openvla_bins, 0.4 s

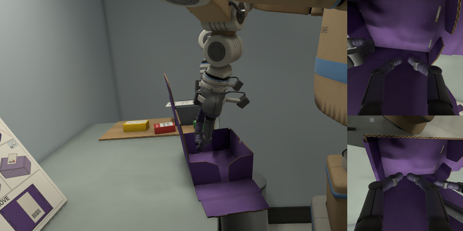R 93 41 878, -4 100 5, 6 5 -100, 7, tips 0 -13 145, 0 11 145. L 62 66 792, -18 87 46, 9 48 -87, 12, tips 0 15 146, 0 -14 147. Base. Camera 344, -11 -96 -24

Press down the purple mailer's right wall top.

132 161 134 125 130 128 24 128 122 131 128 137 132 128 157 139 126 127 129 24 128 128 128 128 128 128 128 128 128
